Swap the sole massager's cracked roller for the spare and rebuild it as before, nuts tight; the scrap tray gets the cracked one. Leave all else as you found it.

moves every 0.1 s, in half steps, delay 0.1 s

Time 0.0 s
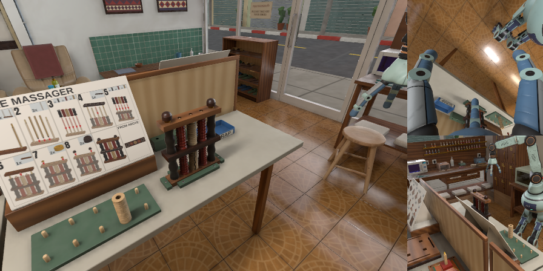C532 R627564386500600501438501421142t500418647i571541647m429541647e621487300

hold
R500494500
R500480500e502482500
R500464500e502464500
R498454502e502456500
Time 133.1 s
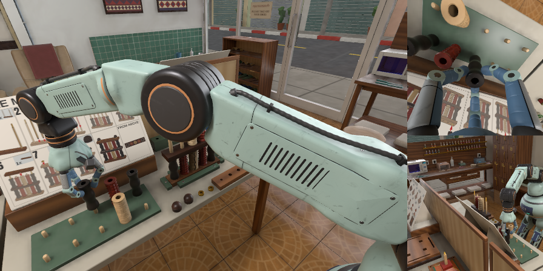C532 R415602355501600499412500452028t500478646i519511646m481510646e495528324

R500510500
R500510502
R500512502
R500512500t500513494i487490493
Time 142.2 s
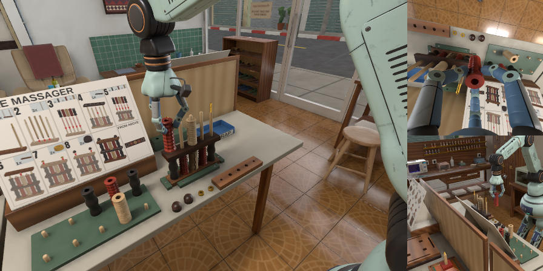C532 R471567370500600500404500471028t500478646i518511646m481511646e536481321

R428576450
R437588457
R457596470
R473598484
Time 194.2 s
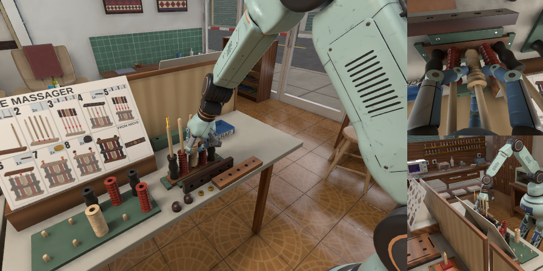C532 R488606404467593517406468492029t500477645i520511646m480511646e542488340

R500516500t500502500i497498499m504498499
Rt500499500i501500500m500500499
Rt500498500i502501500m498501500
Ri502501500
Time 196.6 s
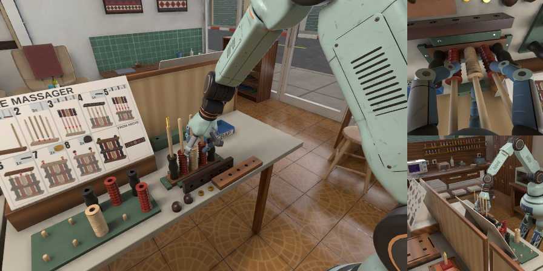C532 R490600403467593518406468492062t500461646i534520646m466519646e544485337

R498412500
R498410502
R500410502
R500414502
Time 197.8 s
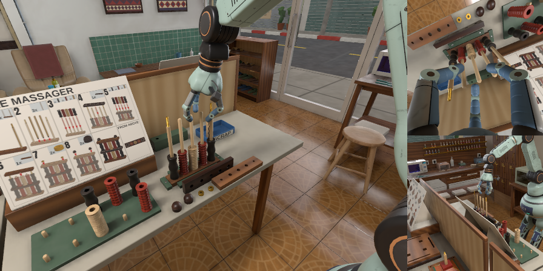C532 R497572392480597511408478533046t500469646i527516646m473516646e552475322

R501614494484548486500t500505499i494496498m507496498
R494616503486550486500t500501500i498499500m502499500
R495620505485556484500t500504499i495497499m505497499
R496602503490546485500t500498501i502501501m497502501
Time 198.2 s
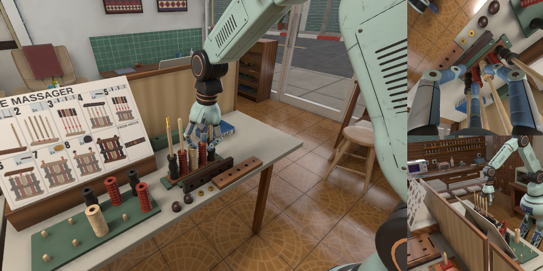C532 R498597391494600503427493567037t500473646i523513645m478513646e541485335

R498578500495528491500i502501501
R500544500499512496500
R500518498500504500500
hold
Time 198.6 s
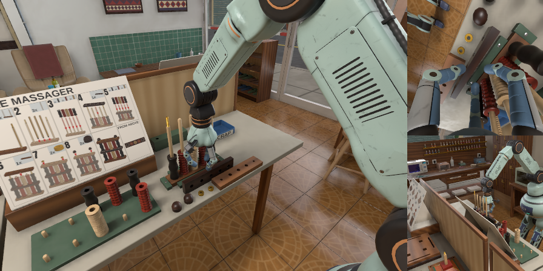C532 R497611391500600500440501580041t500471647i524514646m476514646e537491340

hold
hold
R500520502
R500538502500498500500
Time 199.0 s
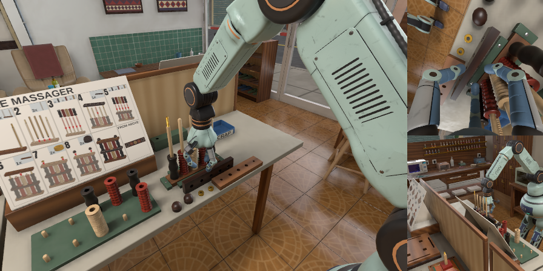C532 R497612391500600500440500580042t500471647i525514646m475515646e537491340

R500540500
R500530500
R502518500
hold
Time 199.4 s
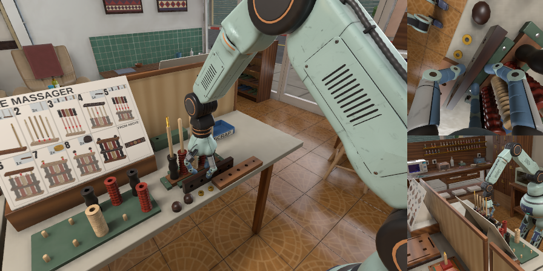C532 R497619391500600499440500580042t500471647i525514646m475515646e534495343

R500500500
Rt500506500i495497500m504497500
Rt500512500i490494500m510494500
hold
Rt500504498i494497498m506497498
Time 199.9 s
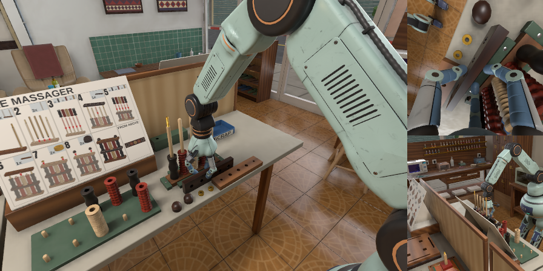C532 R497620391500600500440500580028t500479647i519511647m480511647e534495343

R500502500t500508495i490494494m509494494
Rt500514492i485490490m515490490
R500500500t500516492i487490491m513490492
Rt500517492i491489494m509491495
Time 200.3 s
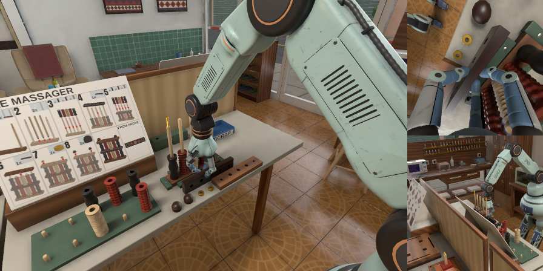C532 R497620391500600500440500580017t500480646i511509643m488509643e534495343

Ri497489497m503491497
Rm502490497
Ri498488496m502489497
R500496500
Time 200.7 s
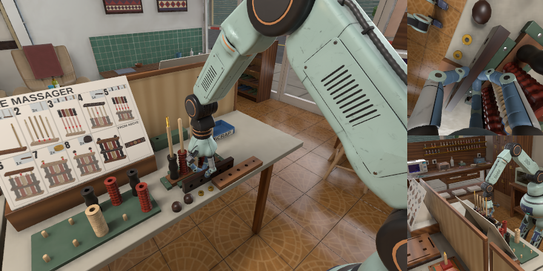C532 R497620391500600500440500580013t500480646i508509642m492509642e534495343

R500480500t500516492i499487496m501488497
R500460500504500501500
R499440496518498511500t500517492i500487497m500488497
R501426492532498524500
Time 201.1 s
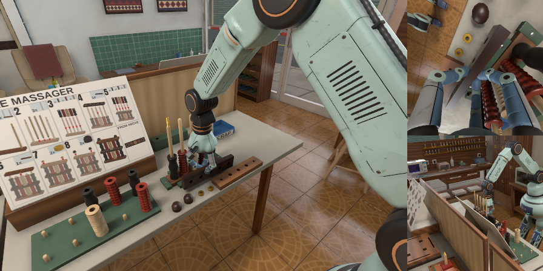C532 R497614391498600503440497580013t500479646i508508642m492508643e535493341

R504416489541498532500i501487497m499489497
R506416489544498534500
R504432489534498525500t500518491i502487497m498489497
R503452491525498518500
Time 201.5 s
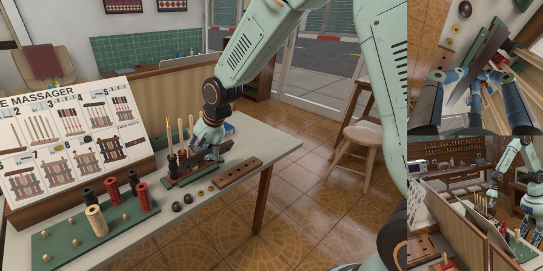C532 R497597390476592531443460572013t500479646i508507642m491507643e548478325

R501462496520500515500t500519491i503487498m498488498
R501464496516500514500
R501462492518498513500
R505442491530498522500
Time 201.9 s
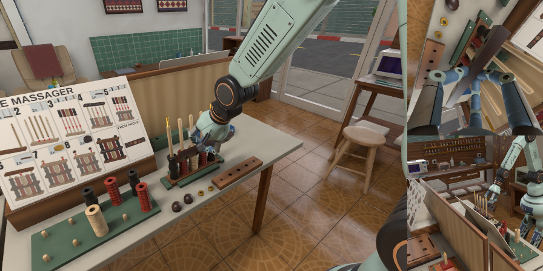C532 R497588389465583544448444565013t500479646i508507643m491507643e554472316

R504418487541500530500
R500402490546500536500
R491402497546500538500
R478412513546500540500
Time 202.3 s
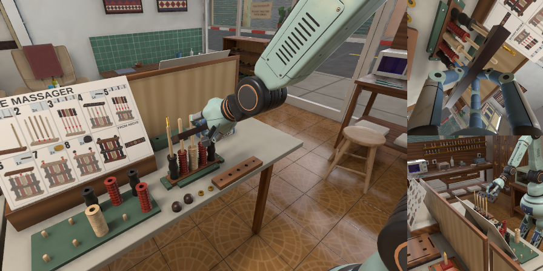C532 R497566387447551567468414540013t500478646i508507643m491507643e565467303

R466428529544500538500
R459458538544502536500
R459490538541502532500
R472516527528502522500t500520490
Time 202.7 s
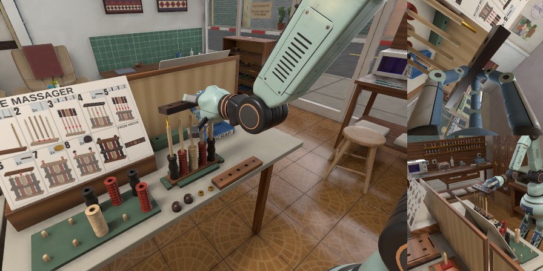C532 R490555393440517578490401513013t500478646i508507643m490506643e560469309

R488532512514502512500
R496526503507500505500
hold
hold
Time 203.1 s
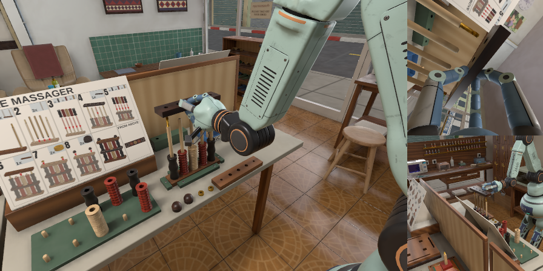C532 R487559396439504579498400503013t500478646i508507643m490506643e548476322

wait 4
R500502500
R500506500502502498500
R500510500502504498500
R500512498502506498500
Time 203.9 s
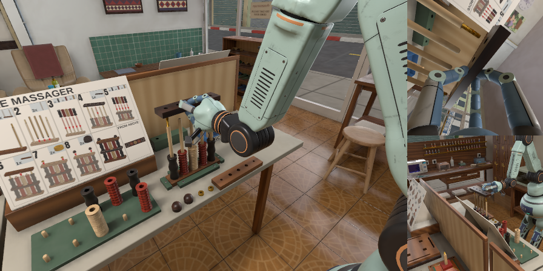C532 R487560396440504580497400503013t500478646i508507643m490506643e547477323

R500512500
R500510500500502498500
R500510500500502498500
R500510498
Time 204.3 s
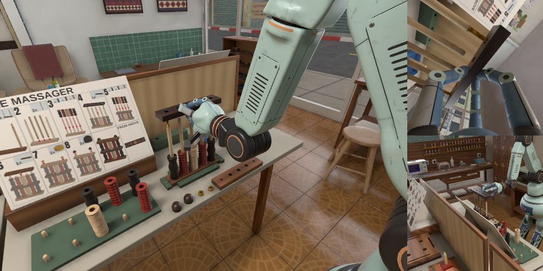C532 R487562396442505581496400503013t500478646i508507643m490506643e545478324

R500512498
R500512500
R500512500
R500510500
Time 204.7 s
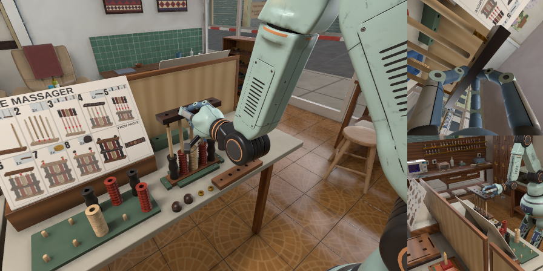C532 R487565396443505582495400503013t500478646i508507643m490506643e543480326

R500510500
R500512500
R500512500
R500510500
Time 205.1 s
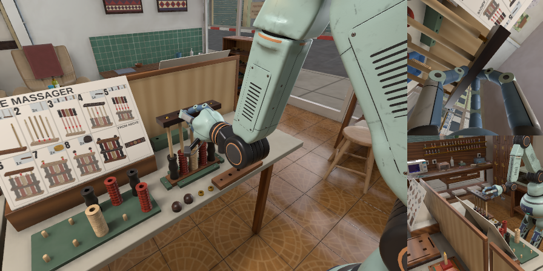C532 R487568396443505582495400503013t500478646i508507643m490506643e540482328

R500510500
R500512500
R500512500
R500510500
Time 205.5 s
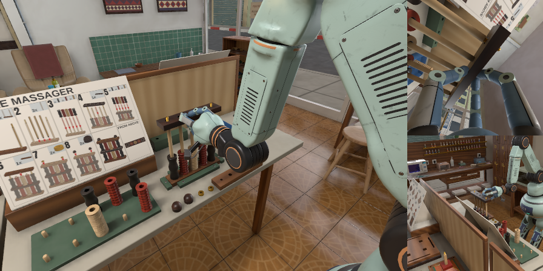C532 R487570396443505582495400503013t500478646i508507643m490506643e539483329

R502510500
R502510500
R500506500
hold
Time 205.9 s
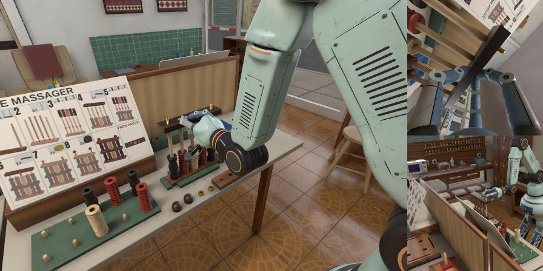C532 R487572396443505582495400503013t500478646i508507643m490506643e538485331

hold
R500522500
R500546500
R500562500
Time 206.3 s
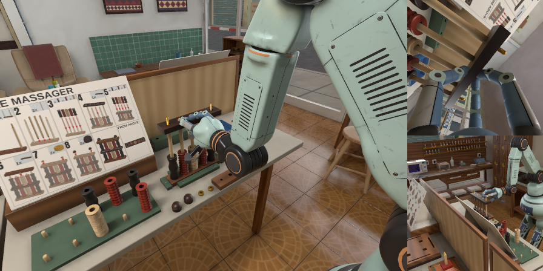C532 R487576396443505582495400503013t500478646i508507643m490506643e534489335

R500564498
R500564498
R500562498
R502554500
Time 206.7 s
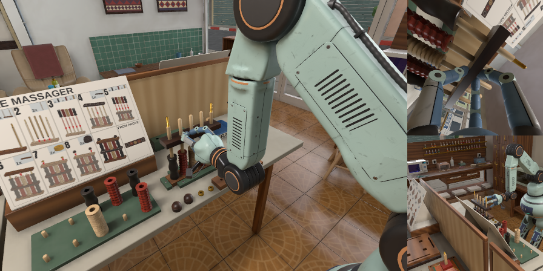C532 R487589396443505582495400503013t500478646i508507643m490506643e526502343

R502544500
R500532500
R500522498t500516493i500495499m501496499
R500512498t500505498i501497500m500497500
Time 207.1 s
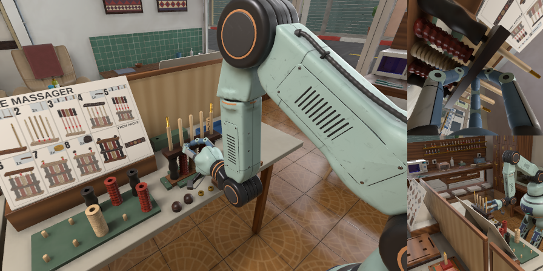C532 R487598396443505582495400503013t500478646i508507643m490506643e523508347

R500504500t500499500i501500500m499500500
Rt500496500i503501500m497501500
Rt500495500i505502500m495502500
Rt500493500i513506502m487506502
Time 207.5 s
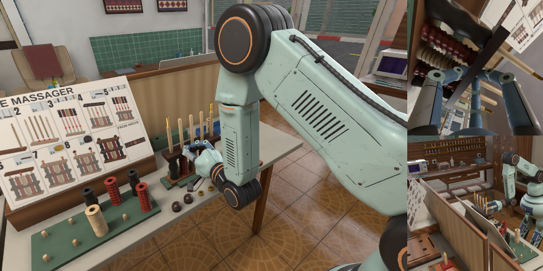C532 R487599396443505582495400503018t500475647i509508643m489508643e522510348

Rt500496500i513505503m488505503
Rt500500499
Rt500502500
Ri502501501m498501501
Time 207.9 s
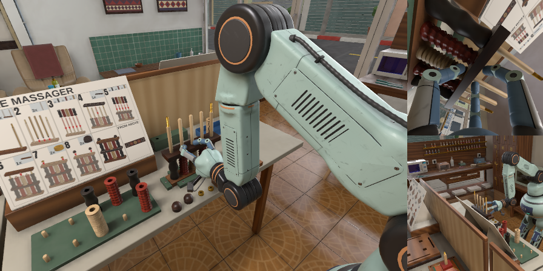C532 R487599396443505582495400503038t500471646i522513646m477513646e522510348

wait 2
Ri501500500
R502500498
R510500486
R520500473
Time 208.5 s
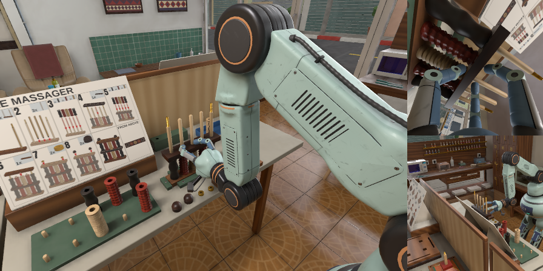C532 R487599396443505582495400503039t500472647i524514646m476514647e522510348

R526500468
R520500469498498498500t500499500m499501500
R493496469486492488500
R466492465474486474500
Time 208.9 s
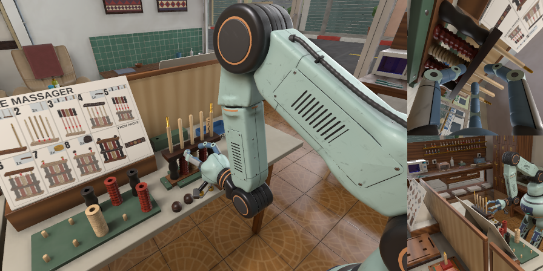C532 R491600389442508581493400505040t500472647i524514646m476514647e521510347

R443486454466478465500
R427484446464472463500
R418482438466466461500
R413482434469464458500
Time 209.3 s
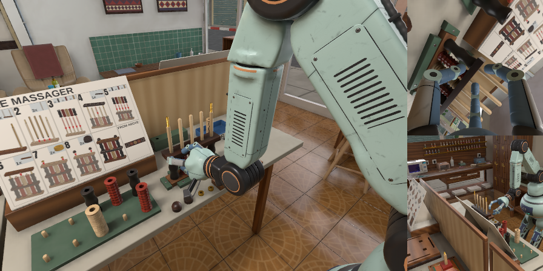C532 R478598378435541564467409524041t500471647i524514646m475514647e530490332

R411480434473462457500
R411476434477460457500
R409474435479460455500
R409476435479462453500
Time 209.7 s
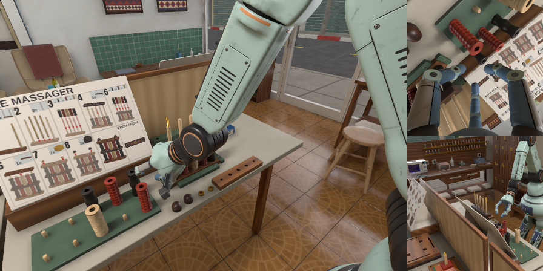C532 R456593361441574533430433523041t500471647i524514646m475515647e539478317

R409478435479464453500
R407482433483464452500
R412490438485464454500
R422498449489466451500
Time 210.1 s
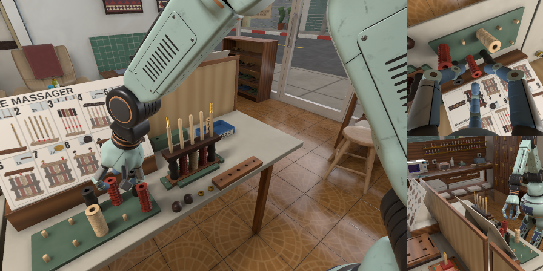C532 R440590348462592512409460510041t500471647i524514646m475515647e532481315

R433506458490468449500
R446514466493472453500
R466522477495482466500
R484528490497490482500
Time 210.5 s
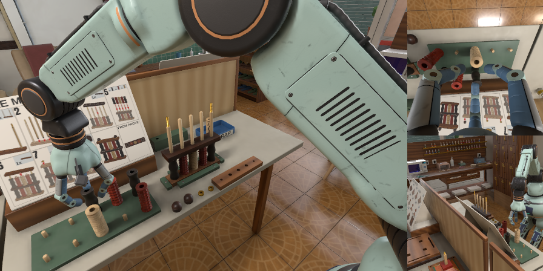C532 R428592339495600501401495490041t500471647i524514646m475515647e511497316

R498520498499496492500
R500508500
hold
hold
hold
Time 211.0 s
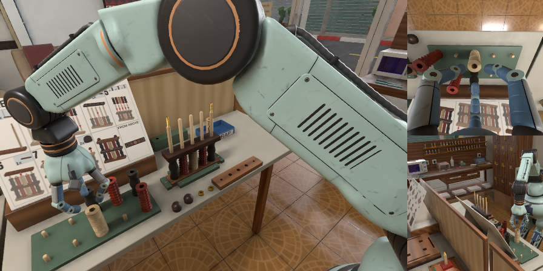C532 R427595338500600500401500488041t500471647i524514646m475515647e505504316

R500524500
R502546500
R500548500
R500540502
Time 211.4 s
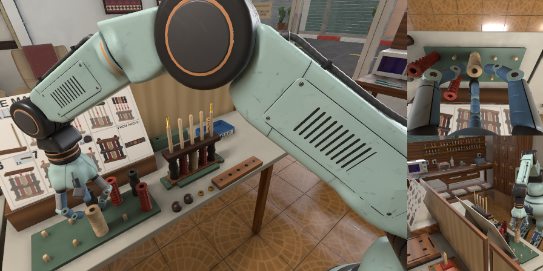C532 R427601338500600500401500488041t500471647i524514646m475515647e504505317

R502536500
R502528500
R500514500
hold
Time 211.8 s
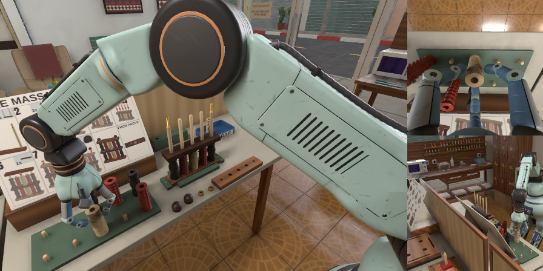C532 R427608338500600500401500488041t500471647i524514646m475515647e502508317

hold
Rt500506500i496498500m504497500
hold
R500502500t500506500i496498500m505497500
Rt500505500i496498500m505497500
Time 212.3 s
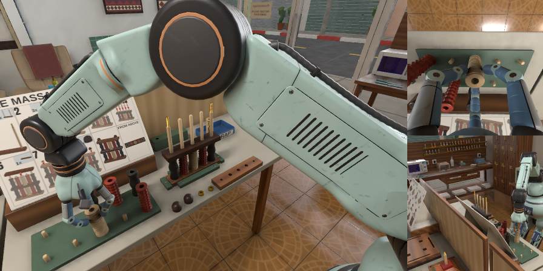C532 R427608338500600500401500488032t500477647i521512646m479512647e502508317

Rt500503499i497498499m504498499
Rt500507497i491495496m509495496
Rt500512494i485491492m515491492
Rt500513494i484491492m516491491
hold
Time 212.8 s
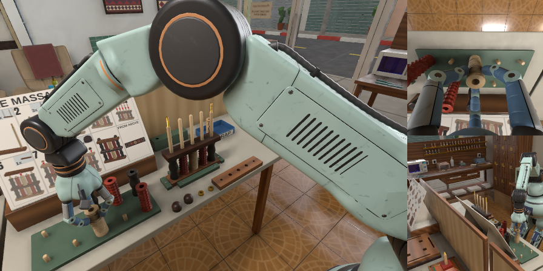C532 R427608338500600500401500488028t500479646i519511646m481511646e502508317

Rm515491492
hold
hold
R500490500
R500476500
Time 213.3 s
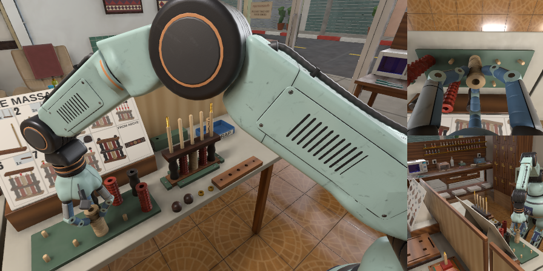C532 R427608338500600500401500488027t500479646i519511646m481511646e502508317

R500458500
R502442502
R514422510
R532410522498502500500
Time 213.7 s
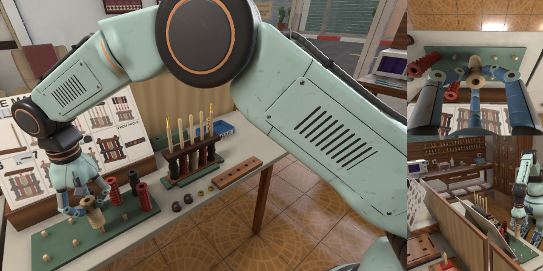C532 R428596339500600500401500488027t500479646i519511646m481511646e506503316

R554408536
R570414548
R579422555
R584430560
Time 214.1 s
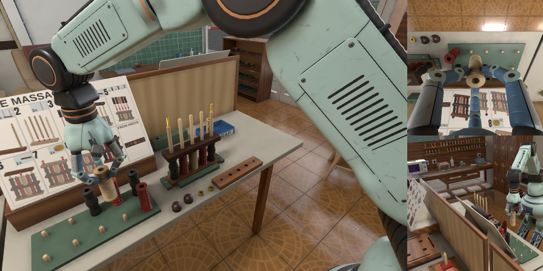C532 R442577349499600499401499489027t500479646i519512646m481511646e520490318

R585434566
R583436568
R580436573
R574436578
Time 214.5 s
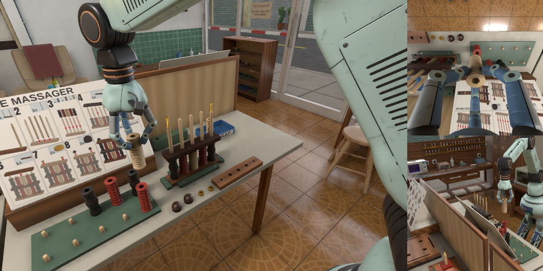C532 R458564361499600499401499489027t500479646i519512646m481511646e530483320

R569436583
R566436587
R562440590
R558444592
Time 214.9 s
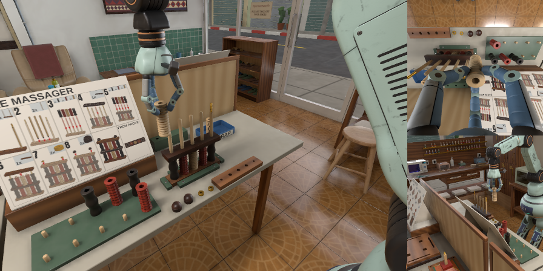C532 R475549382499600499401499489027t500479646i519512646m481511646e540480325

R557452595
R554464593
R544490574
R530516550
